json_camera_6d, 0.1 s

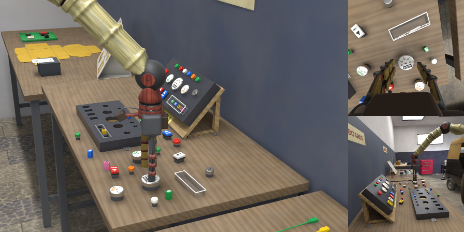R -68 149 1273, -2 92 39, 15 38 -91, 69. Camera 1545, 2 -92 -38
{"arm": {"position": [-0.068, 0.149, 1.273], "rotation": [0.988, -0.038, 0.148, 0.151, 0.385, -0.910], "gripper": 0.069}}

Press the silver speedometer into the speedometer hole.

{"arm": {"position": [-0.068, 0.150, 1.273], "rotation": [0.989, -0.038, 0.146, 0.149, 0.383, -0.912], "gripper": 0.069}}
